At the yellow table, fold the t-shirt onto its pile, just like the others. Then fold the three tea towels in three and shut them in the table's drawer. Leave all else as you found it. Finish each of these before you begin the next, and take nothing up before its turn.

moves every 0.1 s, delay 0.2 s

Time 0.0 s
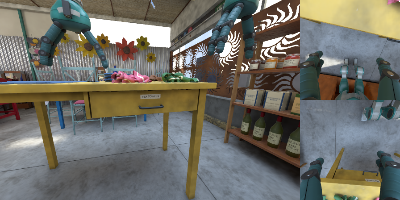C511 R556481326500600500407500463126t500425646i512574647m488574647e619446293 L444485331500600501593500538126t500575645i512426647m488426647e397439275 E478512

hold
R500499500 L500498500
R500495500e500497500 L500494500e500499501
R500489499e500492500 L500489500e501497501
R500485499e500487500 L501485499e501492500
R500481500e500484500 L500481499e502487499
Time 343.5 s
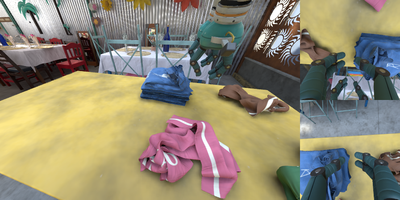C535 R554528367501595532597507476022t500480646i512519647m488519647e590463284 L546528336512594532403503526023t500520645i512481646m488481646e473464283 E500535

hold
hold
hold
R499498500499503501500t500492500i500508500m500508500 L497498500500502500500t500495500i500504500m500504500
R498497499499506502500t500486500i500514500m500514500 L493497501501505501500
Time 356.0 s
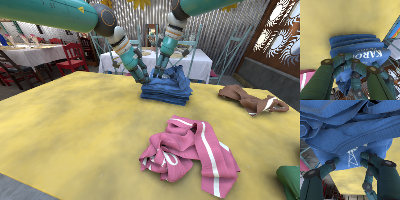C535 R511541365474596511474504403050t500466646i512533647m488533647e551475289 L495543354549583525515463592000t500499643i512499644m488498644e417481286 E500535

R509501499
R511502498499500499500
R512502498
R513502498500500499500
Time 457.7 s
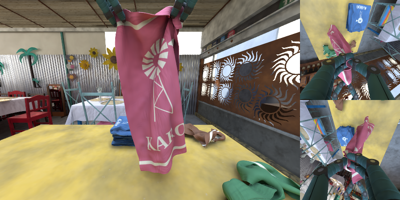C510 R517461317467585541493541409000t500488644i512501644m488500646e602431262 L479461317541581541490459591000t500502644i512501645m488495647e395451271 E500510

hold
hold
hold
hold
hold
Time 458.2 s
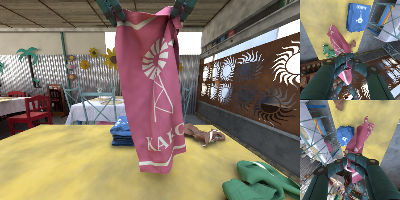C510 R517461317467585541493541409000t500488644i512501644m488500646e602431262 L479461317541581541490459591000t500502644i512501645m488496647e395451271 E500510

hold
hold
hold
hold
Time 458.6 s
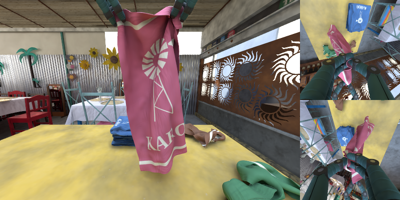C510 R517461317467585541493541409000t500488644i512501644m488500646e602431262 L479461317541581541490459591000t500502644i512501645m488496647e395451271 E500510

hold
hold
hold
hold
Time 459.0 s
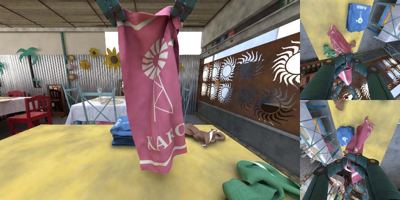C510 R517461317467585541493541409000t500488644i512501644m488500646e602431262 L479461317541581541490459591000t500502644i512501645m488496647e395451271 E500510

hold
hold
hold
hold
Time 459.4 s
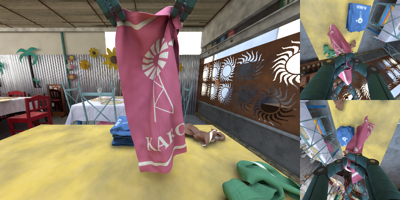C510 R517461317467585541493541409000t500488644i512501644m488500646e602431262 L479461317541581541490459591000t500502644i512501645m488496647e395451271 E500510

hold
hold
hold
hold
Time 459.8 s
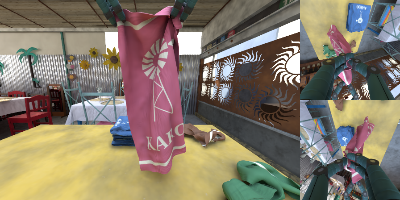C510 R517461317467585541493541409000t500488644i512501644m488500646e602431262 L479461317541581541490459591000t500502644i512501645m488496647e395451271 E500510

hold
hold
hold
hold
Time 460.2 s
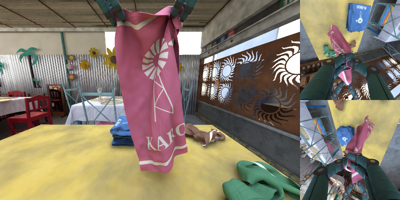C510 R517461317467585541493541409000t500488644i512501644m488500646e602431262 L479461317541581541490459591000t500502644i512501645m488496647e395451271 E500510

hold
hold
R499502501500499502500 L501498500
R498504501500499504500 L502496501500500501500
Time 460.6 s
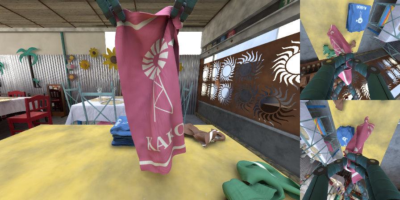C510 R517461317467585541493541409000t500488644i512501644m488500646e602431262 L479461317541581541490459591000t500502644i512502645m488496647e395451271 E500510

R497508502499499506500 L504495502500499503500
R496510502498498509500 L506493502500499504500
R495513503498497511500 L507491502500499505500
R494515503498496513500 L507489503500499505500
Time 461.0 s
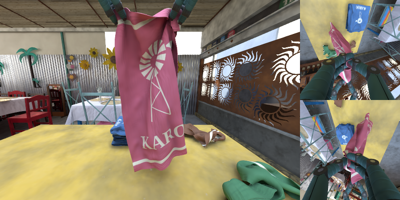C510 R516463317460583540491540409000t500488644i512501644m488500646e604435262 L480459317538583542491459591000t500502644i512501645m488496647e398449273 E500510

R493516503498496514500 L508488503500499506500
R494516504498497514500 L508488503500499506500
R494514503498497512500 L507490502500499505500
R495511502499497510500 L505492502500499504500
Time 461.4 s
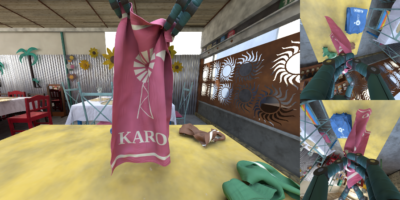C510 R512470319441573534488534407000t500488644i512501644m488500646e610443262 L484453319530586542493458591000t500502644i512502645m488496647e406443275 E500510

R496508502499498508500 L503494502500499503500
R498506501499499506500 L503496501
R499503501 L501498500500500501500
R499501500 L500499500
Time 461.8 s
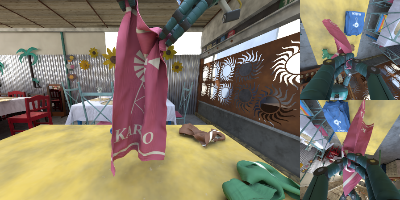C510 R510474320431566531487531406000t500488644i512501644m488500646e613449262 L485451319526587542494458591000t500502644i512502645m488496647e411440276 E500510

hold
hold
hold
hold
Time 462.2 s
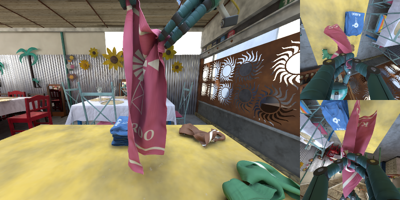C510 R510474320431565531487531406000t500488644i512501644m488500646e613449263 L485450320525587542494458591000t500502644i512502645m488496647e411440276 E500510

hold
hold
hold
hold
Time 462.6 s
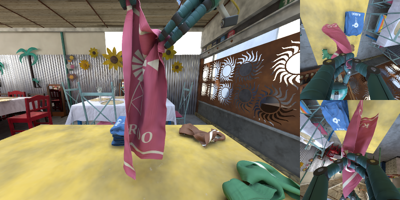C510 R510474320431565531487531406000t500488644i512501644m488500646e613449263 L485450320525587542494458591000t500502644i512502645m488496647e411440276 E500510

hold
hold
hold
Rt500520490i500487493m500484491
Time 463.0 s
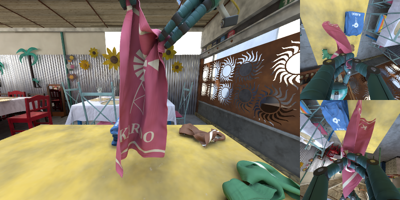C510 R510474320431565531487531406000t500488644i512501644m488500646e613449263 L485450320525587542494458591000t500502644i512502645m488496647e411440276 E500510

Rt500510495i500499497m500497496
Rt500495500i500514501m500514500
Rt500488502i500521502m500522501
Rt500485503i500522503m500522502
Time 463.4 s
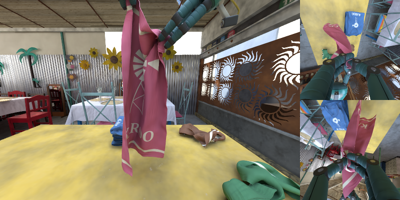C510 R510474320431565531487531406000t500489643i512504644m488504645e613449263 L485450320525587542494458591000t500502644i512502645m488496647e411440276 E500510

Rt500491502i500513502m500513501
Rt500497500i500505500m500505500
hold
Ri500499500m500499500
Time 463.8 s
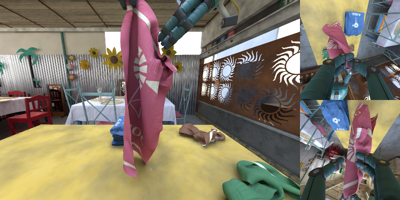C510 R510474320431565531487531406031t500475646i512523647m488524647e613449263 L485450320525587542494458591000t500502644i512502645m488496647e411440276 E500510

hold
hold
hold
hold
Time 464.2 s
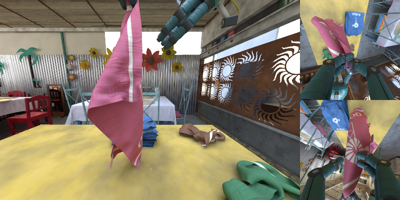C510 R510474320431565531487531406030t500476645i512523647m488523646e613449263 L485450320525587542494458591000t500502644i512502645m488496647e411440276 E500510

hold
hold
hold
hold
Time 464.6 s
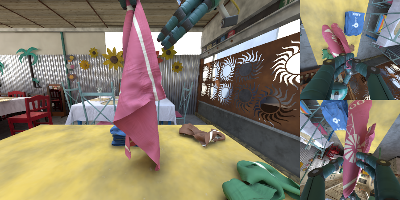C510 R510474320431565531487531406030t500476645i512523647m488523646e613449263 L485450320525587542494458591000t500502644i512502645m488496647e411440276 E500510

hold
hold
hold
hold
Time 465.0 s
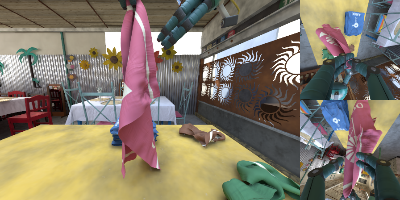C510 R510474320431565531487531406030t500476645i512523647m488523646e613449263 L485450320525587542494458591000t500502644i512502645m488496647e411440276 E500510

hold
hold
hold
hold
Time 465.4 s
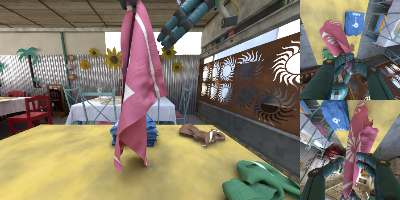C510 R510474320431565531487531406030t500476645i512523647m488523646e613449263 L485450320525587542494458591000t500502644i512502645m488496647e411440276 E500510

R504500499500499501500
R508500498499499502500
R513501498499499503500
R518501497498499504500
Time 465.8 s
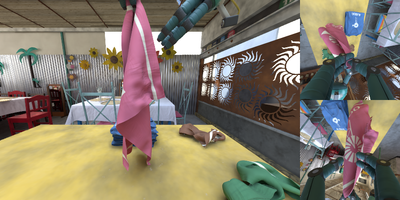C510 R511474319430565530488531406030t500476645i512523647m488523646e614450261 L485451320525587542494458591000t500502644i512502645m488496647e411440276 E500510

R522501495498498506500
R525503493497498507500
R524504491497498509500e519510477
R520505490497500511500
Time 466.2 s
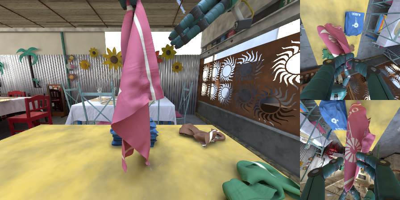C510 R519475317425560527488527404030t500476645i512523647m488523646e621455255 L485450320525587542494458591000t500502644i512502645m488496647e411440276 E500510

R513507489497504511500
R507512489497508511500
R504514490498511511500
R504517490498511511500
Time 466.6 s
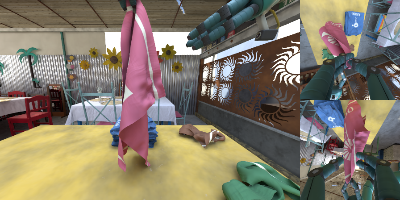C510 R526478313417549527481520404030t500476645i512523647m488523646e629458244 L485451320525587542494458591000t500502644i512502645m488496647e411440275 E500510

R504520490498510512500
R504523490498511512500
R503525491498511511500
R502525492498510510500
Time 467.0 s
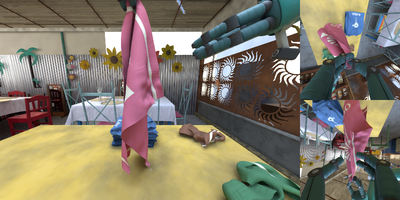C510 R528485309415535540462512408030t500476645i512523647m488523646e633460235 L485451320525587542494458591000t500502644i512502645m488496647e411440275 E500510

R502523493498508509500
R501519494499507508500
R501514496499505505500
R500510498499503503500
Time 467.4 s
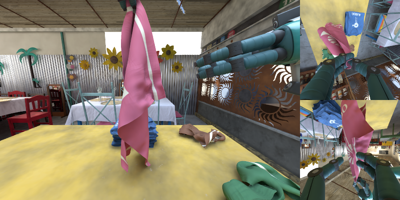C510 R529496305418523552447502415030t500476645i512523647m488523646e635464232 L485451320525587542494458591000t500502644i512502645m488496647e411440275 E500510

R500506500500502502500
hold
R500500500500500500500
hold
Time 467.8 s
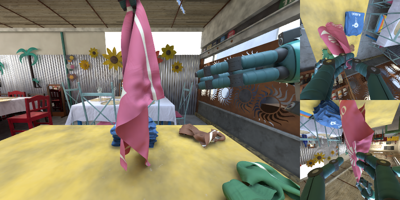C510 R529499305419520555444500417030t500476645i512523647m488523646e635465232 L485451320525587542494458591000t500502644i512502645m488496647e411440275 E500510

hold
hold
hold
hold
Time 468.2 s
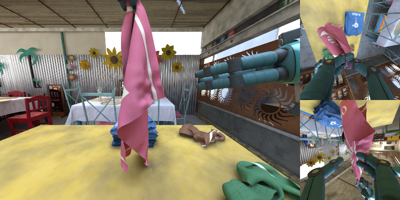C510 R529499305419521554444500417030t500476645i512523647m488523646e635465232 L485451320525587542494458591000t500502644i512502645m488496647e411440275 E500510

hold
hold
hold
hold
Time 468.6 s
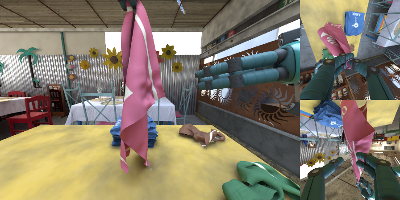C510 R529499305419521554444500417030t500476645i512523647m488523646e635465232 L485451320525587542494458591000t500502644i512502645m488496647e411440275 E500510

hold
hold
hold
hold
hold
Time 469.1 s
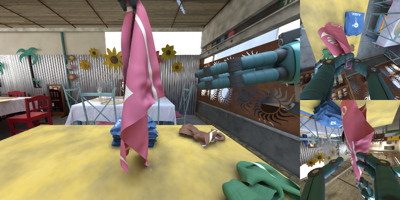C510 R529499305419521554444500417030t500476645i512523647m488523646e635465232 L485451320525587542494458591000t500502644i512502645m488496647e411440275 E500510

hold
hold
hold
hold
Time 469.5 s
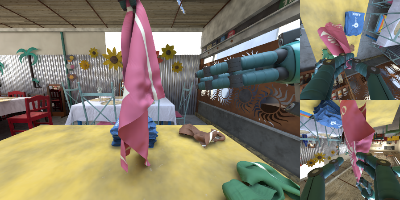C510 R529499305419521554444500417030t500476645i512523647m488523646e635465232 L485451320525587542494458591000t500502644i512502645m488496647e411440275 E500510

hold
hold
hold
R498500501500498500500t500501500i500498500m500499500
R496501504500495499500t500505499i500496499m500496499
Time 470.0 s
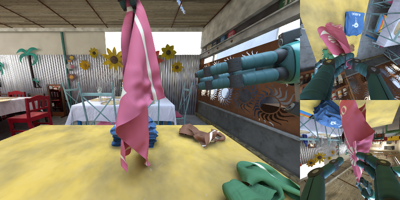C510 R529499305418521554445500417030t500476645i512523647m488523646e635465232 L485451320525587542494458591000t500502644i512502645m488496647e411440275 E500510

R495503507500493499500t500501500i500499500m500499500
R493504509499491499500i500501500
R491504510499488498500
R489504512499485498500
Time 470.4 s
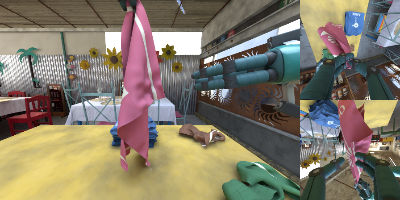C510 R526500307414522546453500412026t500478645i512521646m488521646e635476235 L485451320525587542494458591000t500502644i512502645m488496647e411440275 E500510

R487505512499484498500
R486505511500484498500
R485505509500484497500
R484505507499485497500
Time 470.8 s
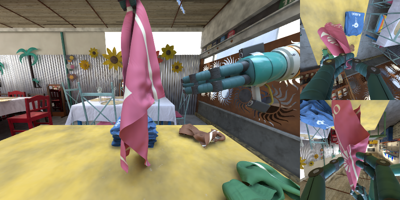C510 R520502311406525524475501403027t500477645i512522646m488521646e629493245 L485451320525587542494458591000t500502644i512502645m488496647e411440275 E500510

R483505505499490499500
R483506503
R483505503
R484504502
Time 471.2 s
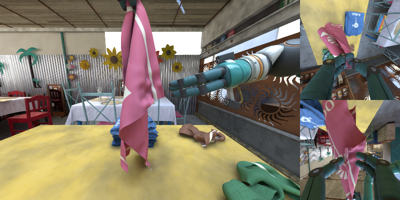C510 R512505313404527509490500400027t500477645i512522646m488521646e621498254 L485451320525587542494458591000t500502644i512502645m488496647e411440275 E500510

R485504501
R488504500
R491502499
R494501500
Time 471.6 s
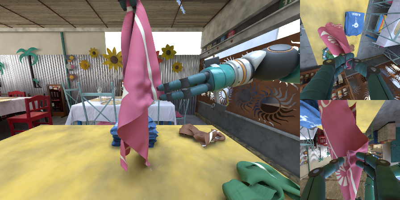C510 R506507314404527510490500401027t500477645i512522646m488521646e618499258 L485451320525587542494458591000t500502644i512502645m488496647e411440275 E500510

R497501500
hold
hold
hold
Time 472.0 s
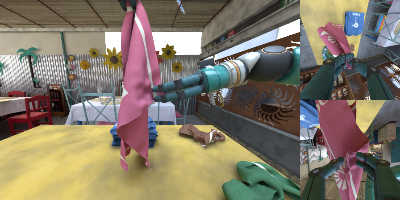C510 R505507314404527510490500401027t500477645i512522646m488521646e617499259 L485451320525587542494458591000t500502644i512502645m488496647e411440275 E500510

hold
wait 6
Rt500504500i500495500m500496500
hold
R500500501t500504500i500495500m500495500
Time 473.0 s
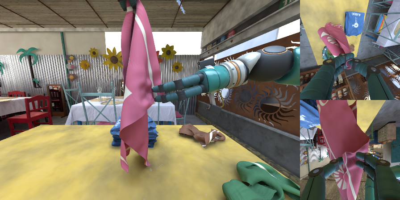C510 R505507314404527510490500401027t500477645i512522646m488521646e617499259 L485451320525587542494458591000t500502644i512502645m488496647e411440275 E500510

Rt500504500i500495500m500495500
Rt500504500i500495500m500495500
Rt500504500i500495500m500495500
Rt500504500i500495500m500495500
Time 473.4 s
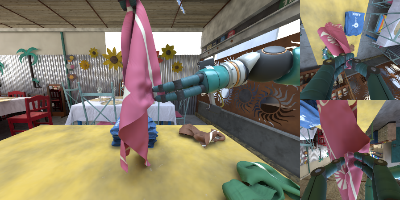C510 R505507314404527510490500401016t500483645i512516647m488515646e617499259 L485451320525587542494458591000t500502644i512502645m488496647e411440275 E500510

Rt500504500i500495500m500495500
Rt500504500i500495500m500495500
Rt500504500i500495500m500495500
Rt500504500i500495500m500495500
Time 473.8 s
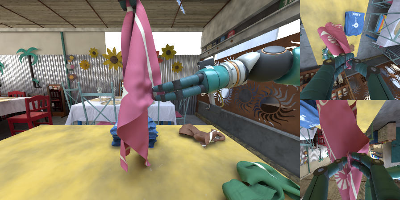C510 R505507314404527510490500401004t500488645i512509647m488509647e617499259 L485451320525587542494458591000t500502644i512502645m488496647e411440275 E500510

Rt500504500i500495500m500495500
Rt500504500i500495500m500495500
Rt500505500i500495500m500495500
Rt500506500
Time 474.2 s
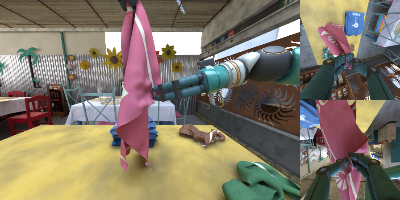C510 R505507314404527510490500401000t500491646i512505647m488505647e617499259 L485451320525587542494458591000t500502644i512502645m488496647e411440275 E500510

Rt500508497i500493497m500493497
Rt500518490i500484492m500484492
Rt500526484i500477487m500477487
Rt500527483i500477487m500477487
Rt500526484
